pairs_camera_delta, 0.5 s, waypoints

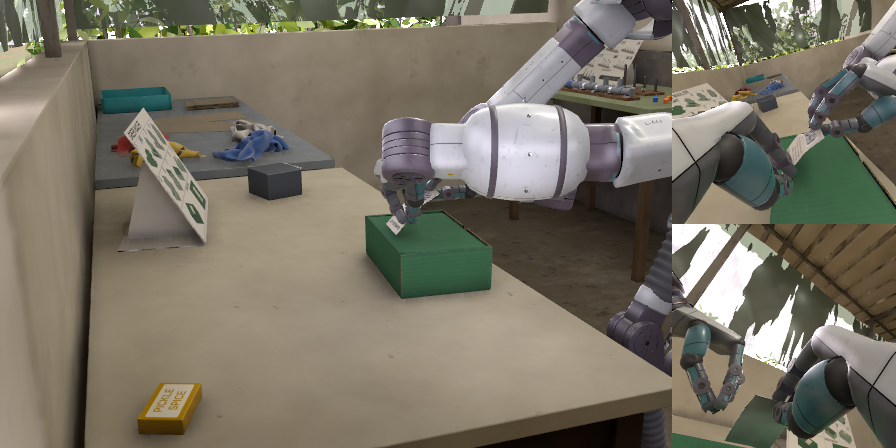R 188 -74 1428, -89 46 -3, -46 -88 -12, 0, tips 21 45 152, 29 61 153, 6 62 153. L 134 -21 1347, 23 72 65, 39 54 -74, 0, tips 20 -51 151, 31 -64 155, 6 -63 154. Base. Camera 1285, -3 -96 -28

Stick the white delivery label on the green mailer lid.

R: position x=+17 y=+29 z=+12 rotation rx=+0.0 ry=+0.1 rz=+0.0 thumb thumb_x=+0 thumb_y=+4 thumb_z=-1 index index_x=+0 index_y=-3 index_z=-1 middle middle_x=+0 middle_y=-1 middle_z=+0 | L: position x=+0 y=-1 z=+6 thumb thumb_x=+3 thumb_y=-18 thumb_z=-7 index index_x=-1 index_y=+13 index_z=-5 middle middle_x=+0 middle_y=+6 middle_z=-3 | base forward=+0 left=+0 turn_left=+0.0
